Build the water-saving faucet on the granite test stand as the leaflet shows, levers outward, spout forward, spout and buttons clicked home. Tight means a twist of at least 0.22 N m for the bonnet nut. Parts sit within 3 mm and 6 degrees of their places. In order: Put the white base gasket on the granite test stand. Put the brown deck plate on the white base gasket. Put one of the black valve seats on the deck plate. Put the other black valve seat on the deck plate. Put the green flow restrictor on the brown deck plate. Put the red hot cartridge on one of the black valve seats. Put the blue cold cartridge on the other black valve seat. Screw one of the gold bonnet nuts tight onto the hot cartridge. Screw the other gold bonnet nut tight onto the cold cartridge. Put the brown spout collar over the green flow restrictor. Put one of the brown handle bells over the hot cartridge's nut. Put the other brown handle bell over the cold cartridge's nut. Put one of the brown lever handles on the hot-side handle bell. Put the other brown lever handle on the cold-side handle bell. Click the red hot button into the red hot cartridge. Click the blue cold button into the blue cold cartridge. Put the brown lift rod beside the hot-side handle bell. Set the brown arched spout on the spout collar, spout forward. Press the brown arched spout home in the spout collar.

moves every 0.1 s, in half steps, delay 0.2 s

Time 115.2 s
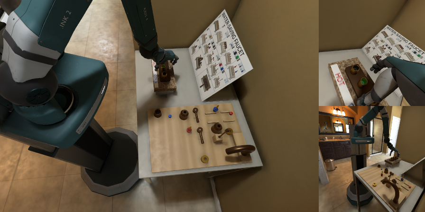C561 R513659395492599514587500550079t516500624i524593625m506596625e474525353

R541512391494518498500t500513500i500489500m500488500
R542518390493518497500t500511500i500489500m500488500
R544520388493518497500t500510500i500490500m500488500
R542520388493520497500i500495500m500495500
R542520388494520498500t500502500i500496500m500495500
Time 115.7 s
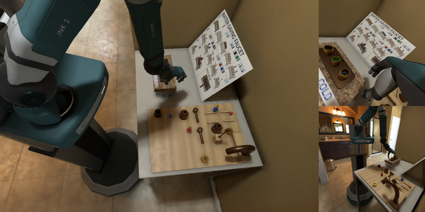C561 R523661368496599510593500536044t515517625i524576626m506577625e481523340

R542520388493520497500t500499500i500499500m500499500
R542520388493520497500t501507498i500494499m500495499
R543520386492520499500t500501500i500499500m500499500
R542520388494520500500t500509498i500496499m500496499
R539516397494518500500t499498501i500502501m500501501
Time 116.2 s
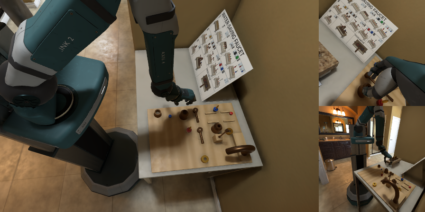C561 R533666340500600505598499519030t516524624i524569625m506570625e490527326

R533516410494514500500i500502500
R524512432496510500500t500496501
R516508452496508498500
R509502473
hold
